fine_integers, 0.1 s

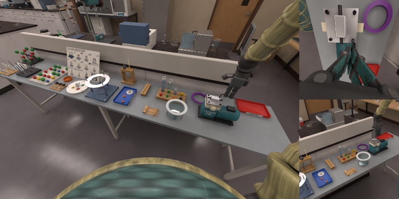R 644 -518 209, -5 -6 -100, 82 -57 -1, 4. Base. Head 0 46. Camera 131 0 694, 70 0 -72, 0 -100 0
64373,-51830,20857,27586,14418,-1067,382,0,0,0,13,8006

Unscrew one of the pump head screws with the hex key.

66091,-52476,20712,23234,20438,-809,0,4,0,2,18,8003
